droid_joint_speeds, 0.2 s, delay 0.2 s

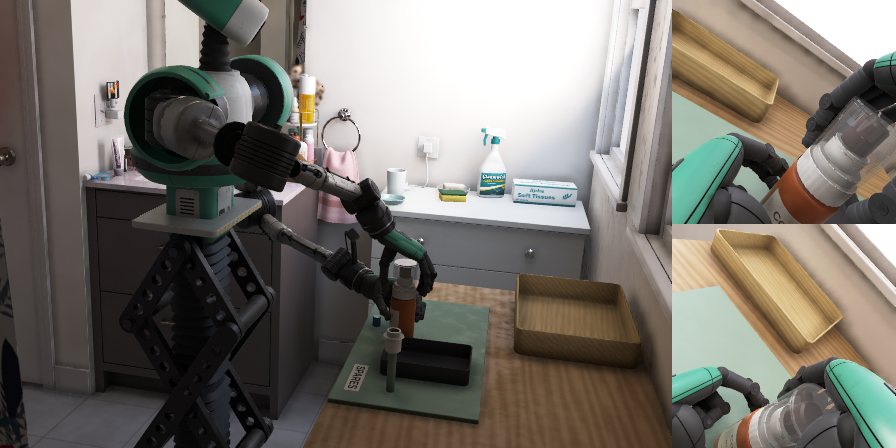R joints 89 40 -112 115 41 -53 74, 440 -45 977, -1 0 -100, 93 37 -1, 58, tips 15 10 124, 21 83 126, 4 83 126, -12 83 122, -28 85 109. L joints -8 12 -32 98 -30 -12 114, 441 -39 914, 40 -86 -33, -91 -42 0, 45, tips 15 -15 124, 24 -75 125, 6 -75 125, -10 -43 56, -22 -42 51. Torso joints 390. Base. Camera 657 -1541 1529, -23 94 -27, 97 25 4

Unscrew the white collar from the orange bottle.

[-0.32, -0.69, 0.40, -0.63, 0.48, -1.47, 1.61, 0.40, 0.000, 0.000, 0.000, 0.000, 0.000, 0.000, 0.000, 0.000, 0.000, 0.000, 0.000, 0.000, 0.000, 0.000, 0.000, 0.00, -0.01, 0.00, 0.00, -0.01, 0.00, 0.00, 0.69, 0.000, 0.000, 0.000, 0.000, 0.000, 0.000, 0.000, 0.000, 0.000, 0.000, 0.000, 0.000, 0.000, 0.000, 0.000, 0.001, 0.000, 0.000, 0.00]
